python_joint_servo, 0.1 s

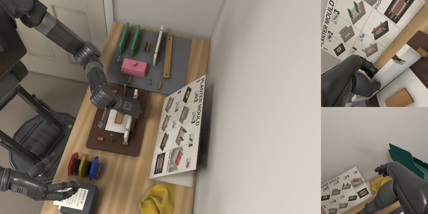R joints 47 56 -28 114 -118 52 -97, 534 -197 384, 30 82 -48, 94 -33 3, 96, tips 15 -12 123, 21 106 124, 4 106 125, -13 107 122, -28 104 102. L joints 40 16 -43 90 -2 -102 44, 530 186 97, -12 31 -94, -95 -31 1, 8, tips 15 -34 124, 24 -57 125, 6 -57 125, -10 -43 56, -22 -41 51. Torso joints 376. Base. Camera 807 -282 1151, -15 47 -87, 88 46 10
right.servo_j([0.813, 0.982, -0.496, 1.987, -2.051, 0.905, -1.686])
right.gripper.move(0.096)
right.move_thumb(0.015, -0.012, 0.123)
right.move_index(0.021, 0.106, 0.124)
right.move_middle(0.004, 0.106, 0.125)
right.move_ring(-0.013, 0.107, 0.122)
right.move_little(-0.028, 0.104, 0.102)
left.servo_j([0.706, 0.275, -0.747, 1.563, -0.044, -1.778, 0.765])
left.gripper.move(0.008)
left.move_thumb(0.015, -0.034, 0.124)
left.move_index(0.024, -0.057, 0.125)
left.move_middle(0.006, -0.057, 0.125)
left.move_ring(-0.010, -0.043, 0.056)
left.move_little(-0.022, -0.041, 0.051)
torso.move(0.376)
base.move(0.000, 0.000, 0.000)

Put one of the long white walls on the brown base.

left.servo_j([0.688, 0.283, -0.738, 1.570, -0.040, -1.757, 0.775])
left.gripper.move(0.000)
left.move_thumb(0.016, -0.044, 0.121)
left.move_index(0.023, -0.053, 0.123)
left.move_middle(0.006, -0.053, 0.123)
left.move_ring(-0.011, -0.042, 0.056)
left.move_little(-0.021, -0.041, 0.052)
